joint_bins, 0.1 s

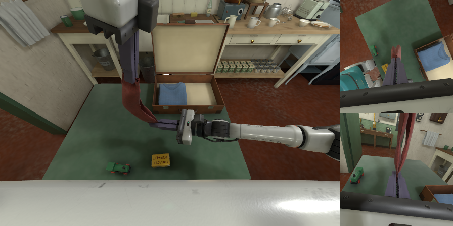R joints 54 45 -94 116 -153 0 -156, 381 71 142, 23 94 -24, 97 -23 4, 4. L joints 140 17 -110 99 127 -94 146, 384 99 378, 8 24 -97, 96 -26 1, 4. Torso joints 402. Base. Head 0 55. Camera 142 0 560, 57 0 -82, 0 -100 0

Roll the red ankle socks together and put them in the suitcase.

128 128 128 128 128 128 128 1 127 134 129 130 129 131 127 0 128 128 128 128 128 128
